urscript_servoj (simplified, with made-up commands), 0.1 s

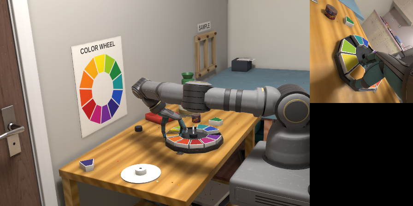R joints -23 84 -77 56 46 101 116, 506 -124 32, -1 3 -100, -87 -50 -1, 45, tips 13 8 105, 18 65 106, 4 66 106. Torso joints 532. Base. Camera -119 1016 552, 50 -82 -29, -86 -51 -6
servoj([-0.3946, 1.4652, -1.3417, 0.9819, 0.8040, 1.7640, 2.0281])
rq_move(111)
set_thumb([0.013, 0.008, 0.105])
set_index([0.018, 0.065, 0.106])
set_middle([0.004, 0.066, 0.106])
set_torso([0.532])
set_base([0.000, 0.000, 0.0000])

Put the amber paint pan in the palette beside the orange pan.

servoj([-0.3954, 1.4469, -1.3489, 0.9859, 0.7950, 1.7755, 2.0189])
rq_move(103)
set_thumb([0.013, 0.006, 0.105])
set_index([0.018, 0.067, 0.105])
set_middle([0.004, 0.069, 0.106])
